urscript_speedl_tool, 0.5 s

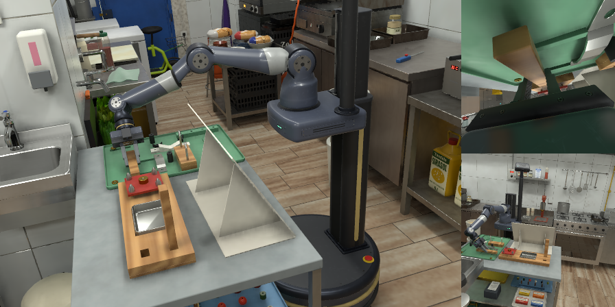R -400 662 1361, 21 71 -67, 96 0 29, 29. Base. Camera 1556, -4 43 90, 100 8 0

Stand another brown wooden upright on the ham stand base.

speedl(in_tool([-0.106, 0.039, -0.081, -0.01, 0.18, 0.01]), a=5)
rq_move(253)
set_base([0.000, 0.000, 0.000])
